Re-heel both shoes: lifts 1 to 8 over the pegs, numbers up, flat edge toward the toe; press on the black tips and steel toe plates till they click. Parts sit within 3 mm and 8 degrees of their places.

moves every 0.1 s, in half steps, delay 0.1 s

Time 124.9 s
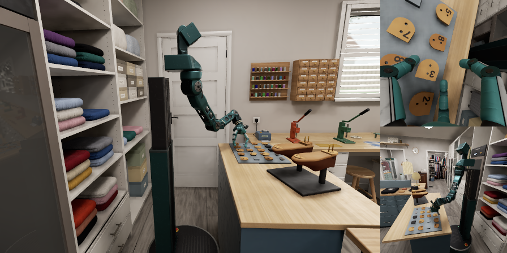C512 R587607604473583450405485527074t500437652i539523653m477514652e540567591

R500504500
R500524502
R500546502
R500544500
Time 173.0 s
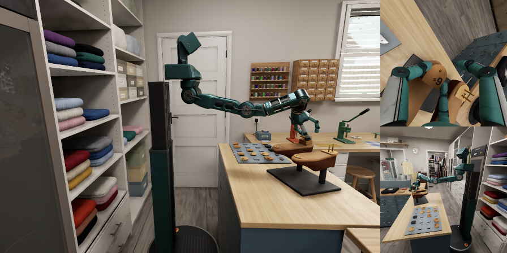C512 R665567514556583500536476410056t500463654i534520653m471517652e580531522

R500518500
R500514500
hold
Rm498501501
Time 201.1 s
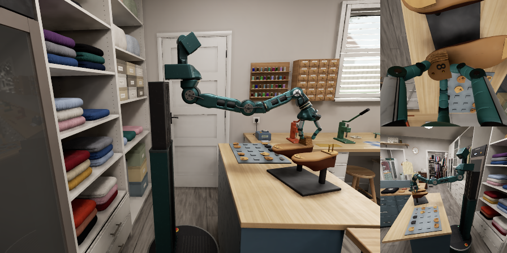C512 R660569516496600498413498549040t500460652i520512653m481511652e585531538

Rt500492500i511506500m489506500
Rt500502501i512507500m487507501
Rt500507501i511506500m487508501
Rt500506501
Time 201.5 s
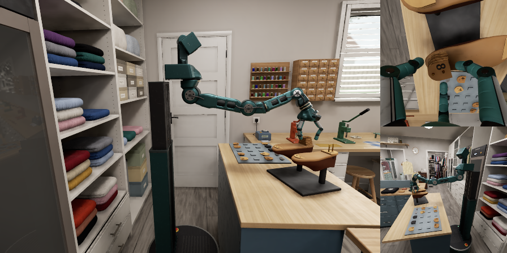C512 R660570516496600498413497549069t500447652i533519653m468518652e585531538

Rm496502500
hold
hold
R491474514
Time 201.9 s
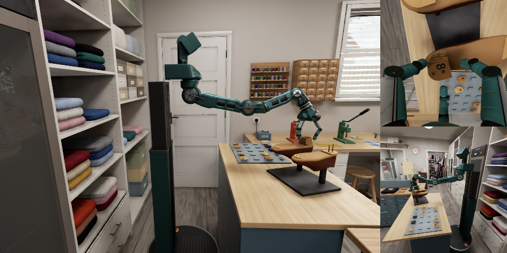C512 R660570516496600498413497549076t500453653i540523652m460523652e585531538

R480454533498498498500
R467468558497496493500
R452498577497496493500
R445522592498494491500
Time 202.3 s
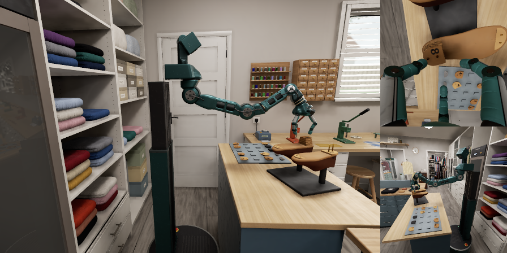C512 R655564524499600497412501548076t500453653i540523652m460523652e584537541

R444534594496494489500
R442542594497494487500
R442544594495492487500
R442544594495492487500
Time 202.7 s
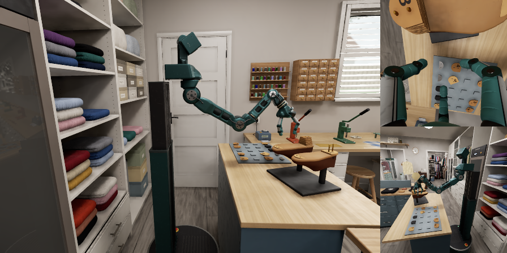C512 R644571544509599495411511544076t500453653i540523652m460523652e576557553

R442542594495492485500
R442542594495492485500
R442542594495490485500
R442542594496490483500
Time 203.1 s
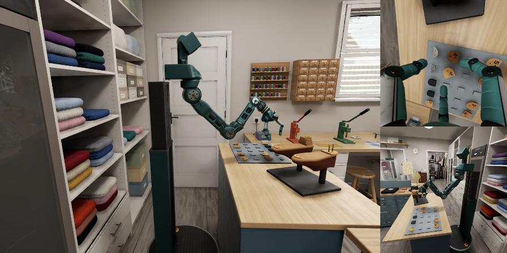C512 R632579563521597491410523538076t500453653i540523652m460523652e561573564

R443540592494492482500
R443540592494492482500
R444542594495490485500
R445542592495490485500
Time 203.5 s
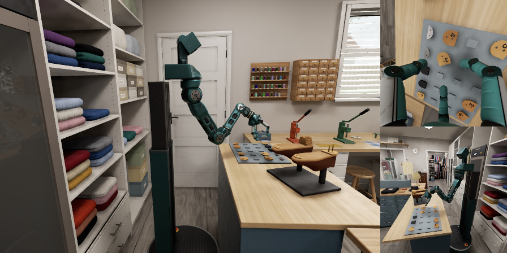C512 R620588583535593489412537530076t500453653i540523652m460523652e544585572

R445542592495492485500
R443542592495492485500
R445542592495492485500
R445542592497494487500
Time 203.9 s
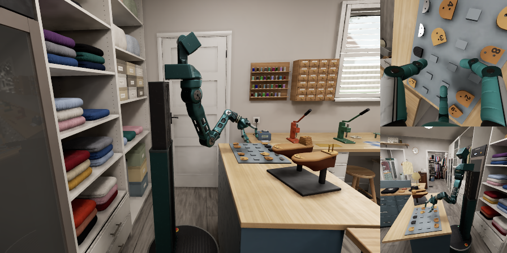C512 R609596602546588488415548523076t500453653i540523652m460523652e529590576

R445542592496494489500
R449538583498494491500
R457532572499496494500
R474518543
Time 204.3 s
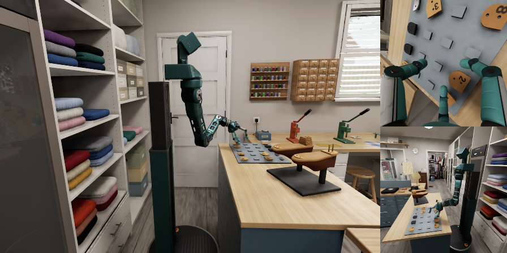C512 R598605621554583488419555519076t500453653i540523652m460523652e520591579

R490506516500500500500
hold
hold
hold
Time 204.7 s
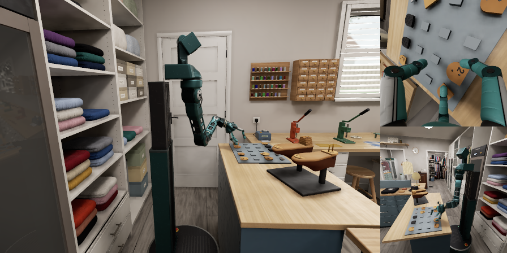C512 R596606625554583488419556519076t500453653i540523652m460523652e519591582

R500500500
R500510500
R500532500
R500548500
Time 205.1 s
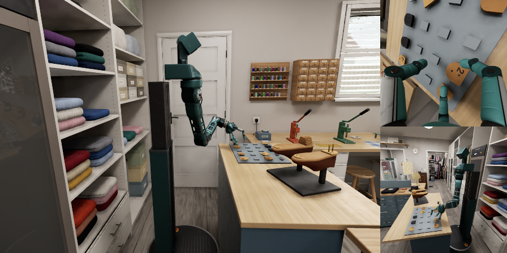C512 R596607625554583488419556519076t500453653i540523652m460523652e519591581

R500542500
R500526500
hold
hold
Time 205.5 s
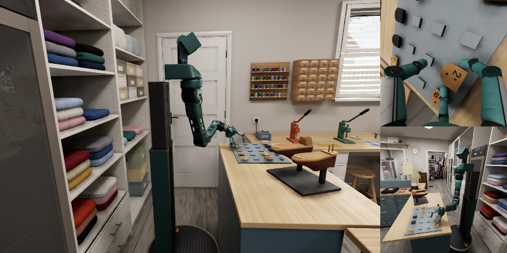C512 R596615625554583488419556519076t500453653i540523652m460523652e518592580

R500500500
hold
Ri493496500m507496500
Ri492495500m508495500
Ri493496500m506496500
Rm504498500
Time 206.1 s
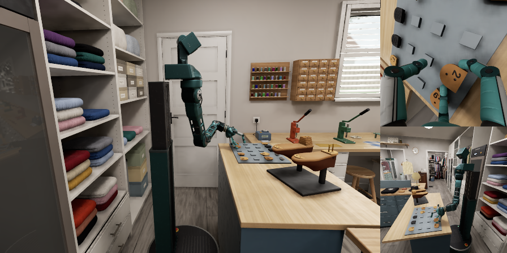C512 R596615625554583488419556519070t500453653i536521652m464521653e518592579

Ri494497500m506497500
Ri492495499m508496499
Ri490494499m509495498
Ri489494498m511494497
Ri488493496m511493496
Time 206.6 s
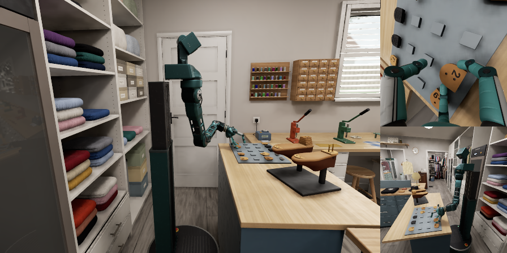C512 R596615625554583488419556519069t500453653i535520653m465520653e518592579

hold
hold
R516470493500508500500
R538442484500520500500
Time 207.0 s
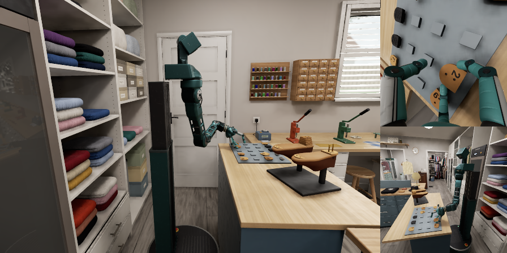C512 R596615625554583488419556519068t500453653i534520653m465520652e518592579

R568440460500544500500
R587456431498566500500
R581462405500584500500
R561462391500592498500
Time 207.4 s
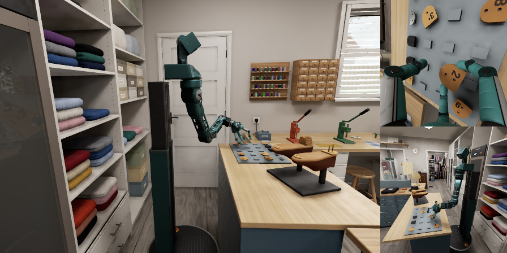C512 R608604616548583472428556541068t500453653i534520652m465520652e529585589

R550458388499588494500
R551452390496578489500
R564450397497560485500
R577450402496544481500
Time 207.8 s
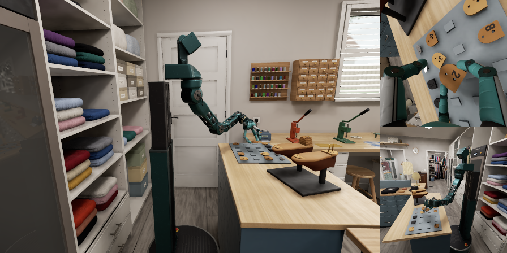C512 R620596592526581448468558575068t500453653i534520652m465520652e550572593

R580456399499536477500
R577466400508534473500
R577496429531534462500
R579524468554536451500
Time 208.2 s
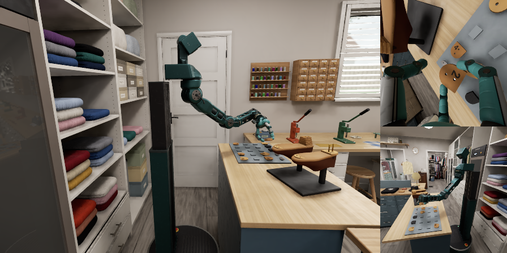C512 R636587571522578442501559581068t500453653i534520652m465520652e565560587

R566546527571534450500
R550550579576532455500
R530530615564530469500
R518500629555532484500
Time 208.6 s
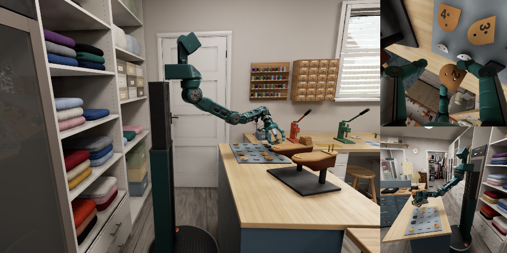C512 R649594572537587468533520592068t500453653i534520652m465520652e573552582

R514484628564542488500
R513482618579556487500
R505486597585570496500
R494490581584580510500
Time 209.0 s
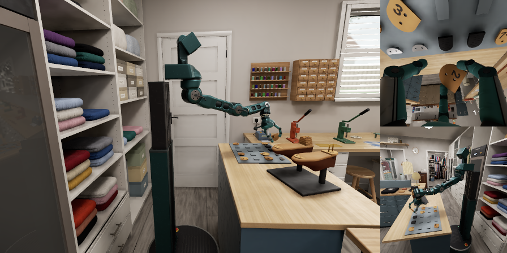C512 R653594602546589501562467571068t500453653i534520652m465520652e577538587

R478492569578584526500
R463494564573582541500
R446494560567578556500
R432492559561572569500
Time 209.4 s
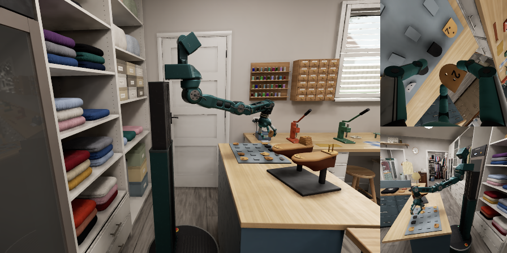C512 R649592618540588524591458500068t500453653i534520652m465520652e580537581

R414494565551556573500
R402492572544538571500
R392484570533526565500
R397466559526520559500
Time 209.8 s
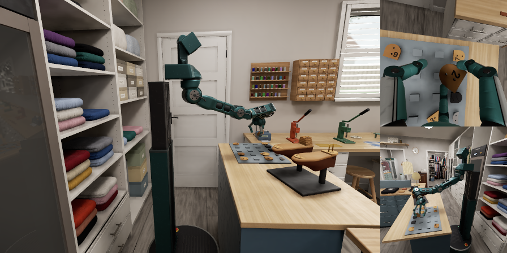C512 R632590632510588546588514454068t500453653i534520652m465520652e579544577

R415438522520518566500
R446418478517520571500
R494430427508526557500
R532458392494530536500
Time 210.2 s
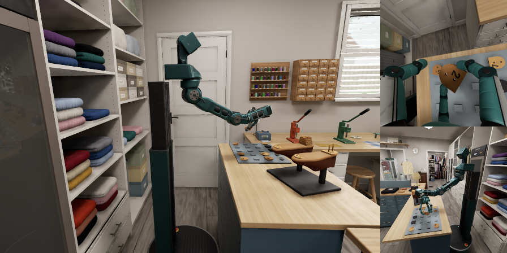C512 R614578638479578559563558447068t500453653i534520652m465520652e575553575

R550480376485534519500
R554494377481536512500
R557502382477544509500
R567498390480552508500
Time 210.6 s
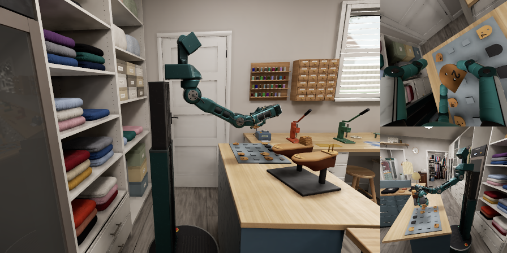C512 R622572614479578559536563431068t500453653i534520652m465520652e577554561

R583492404487562503500
R597484413494570501500
R599482413498572500500
R592480408500570498500
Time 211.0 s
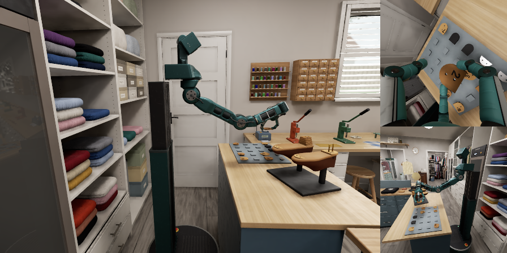C512 R640571592500583556500556417068t500453653i534520652m465520652e577554549

R582480399500568498500
R573482391498564498500
R563482385498560498500
R554482379498558498500
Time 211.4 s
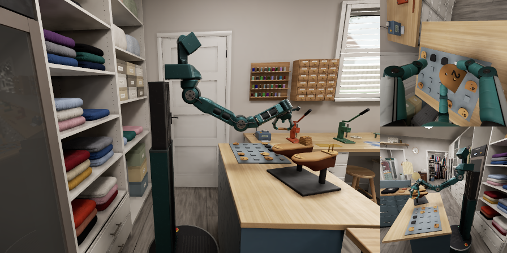C512 R658567571526583549461556427068t500453653i534520652m465520652e576554541

R544482377498556498500
R534484383498552500500
R518488426500532500500
R508494473
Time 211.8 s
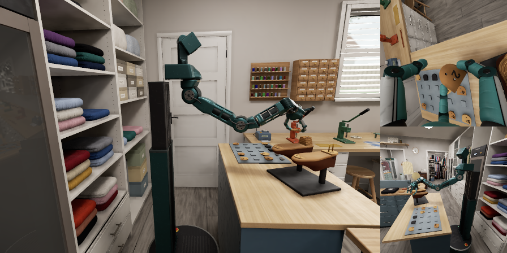C512 R668563545543583535435556448068t500453653i534520652m465520652e574554533

hold
hold
R500500502498500498500
hold
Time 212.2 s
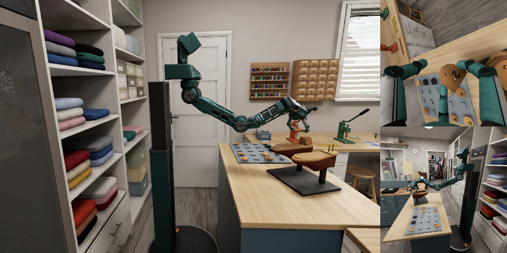C512 R669563542545583533433556451068t500453653i534520652m465520652e574554532

R502498472500510500500
R510490420500530500500
R510486381500542500500
R505488366500546500500
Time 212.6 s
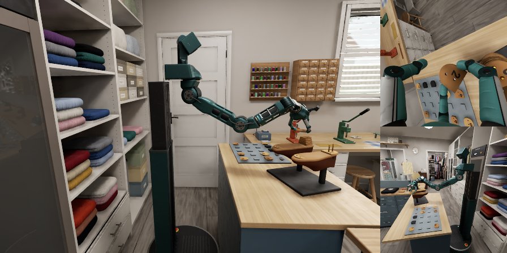C512 R670562535549583528429556458068t500453653i534520652m465520652e574554530

R497494364500544500500
R489500366500542500500
R484504378498538500500
R483506394498532500500
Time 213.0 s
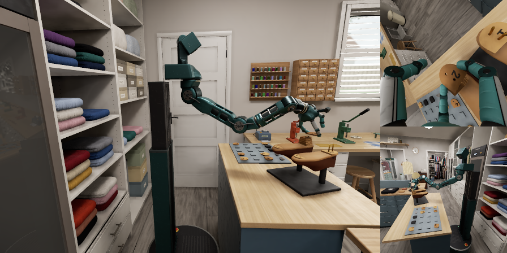C512 R670560506555583512419556483068t500453653i534520652m465520652e571553521

R486506425500522500500
R493502466
R499502494
hold
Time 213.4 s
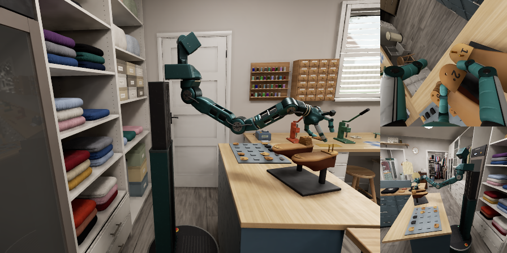C512 R667561489556583503417556496068t500453653i534520652m465520652e569552516

hold
hold
R513502480
R526504459500500502500
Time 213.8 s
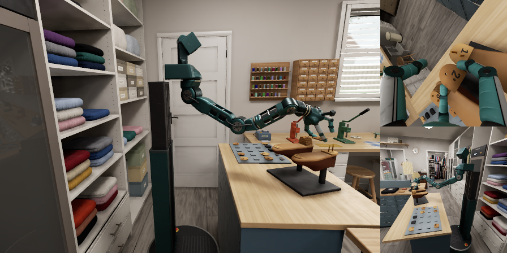C512 R667562489556583502417556496068t500453653i534520652m465520652e569552516

R534504448
R531506452
R519508469
R507508489
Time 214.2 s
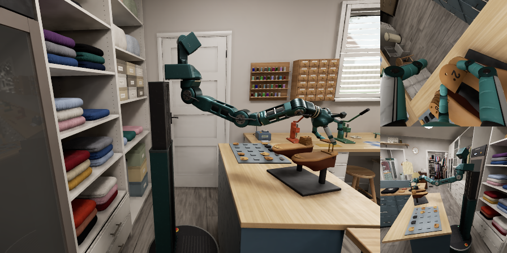C512 R673563480555583503417555496068t500453653i534520652m465520652e572540511

R500508500
R500508502
R500510502
R500512500
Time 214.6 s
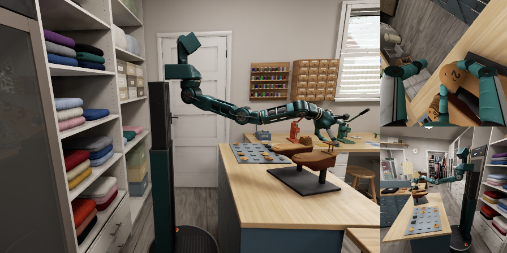C512 R674564479555583502417555496068t500453653i534520652m465520652e572538511

R500508500
hold
hold
hold
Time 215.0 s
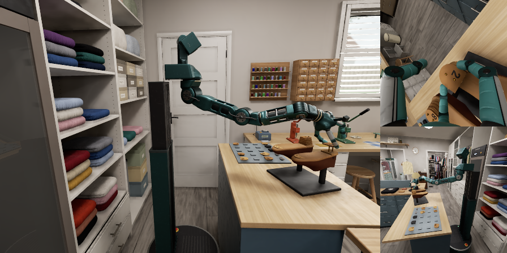C512 R674566479555583502417555496068t500453653i534520652m465520652e572539511

R500514500
R500528500
R500536500
R500534500
